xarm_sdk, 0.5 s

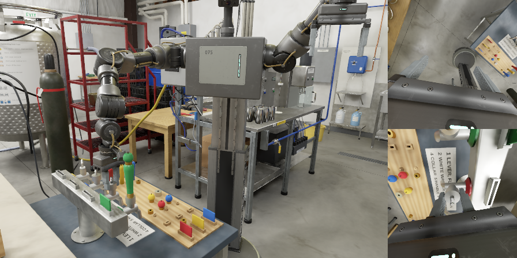R 594 -292 200, 0 0 -100, 97 -25 0, 33. L 493 397 671, 0 0 -100, 0 -100 0, 110. Base. Camera 1350 267 655, -92 -30 -26, -31 95 1
right.set_servo_cartesian([593.6, -291.6, 199.7, -179.9, 0.2, 75.8])
right.set_gripper_position(257)
left.set_servo_cartesian([493.3, 396.6, 671.0, 180.0, 0.0, 0.0])
left.set_gripper_position(850)
base.move(0.0, 0.0, 0.0)

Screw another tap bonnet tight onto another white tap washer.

right.set_servo_cartesian([593.3, -290.8, 209.6, -179.9, 0.2, 75.7])
right.set_gripper_position(181)
left.set_servo_cartesian([493.1, 396.8, 671.0, 180.0, 0.0, 0.0])
base.move(0.1, 0.0, 0.0)
